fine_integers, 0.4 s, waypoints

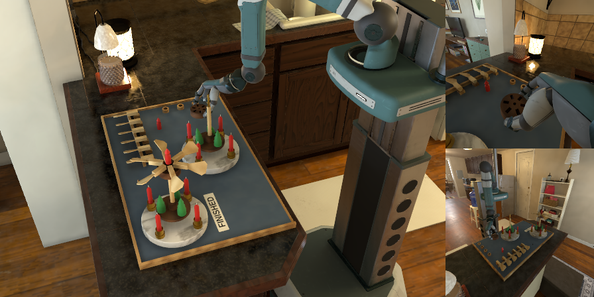R 453 -327 990, 57 9 -81, 15 -99 0, 35, tips 16 12 124, 15 80 125, 6 45 63. Base. Camera 955 994 2008, -31 -70 -65, -91 41 -1
45256,-32691,98984,-29409,-2208,-9404,3468,1568,1247,12447,1525,7972,12537,637,4458,6275,0,0,0

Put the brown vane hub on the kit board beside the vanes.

45253,-32657,98354,-29395,-2196,-9414,1930,1568,3547,12047,1725,5772,12137,638,4460,6265,0,0,5
